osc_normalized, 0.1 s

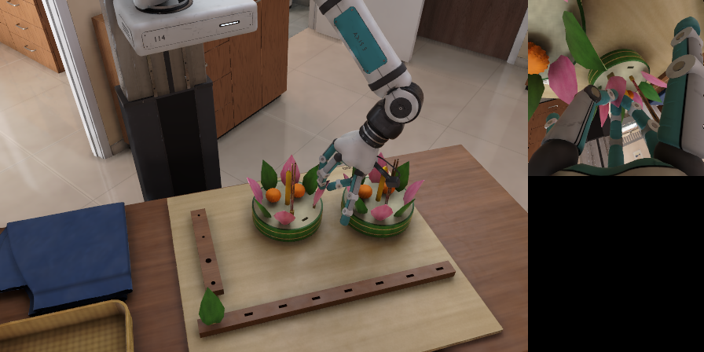R 591 176 128, -23 -46 -86, -47 -72 51, 6, tips 0 -8 145, 105 -34 136, 7 10 147, -7 10 146, -104 -34 137. Base. Camera 1191 -288 818, -67 34 -67, 46 89 -1

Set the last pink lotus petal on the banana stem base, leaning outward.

[-0.002, 0.000, -0.017, 0.000, 0.000, 0.000, 1.00, 0.000, 0.000, 0.000, 0.000, 0.000, 0.000, 0.000, 0.000, 0.000, 0.000, 0.000, 0.000, 0.000, 0.000, 0.000, 0.000, 0.000, 0.000]
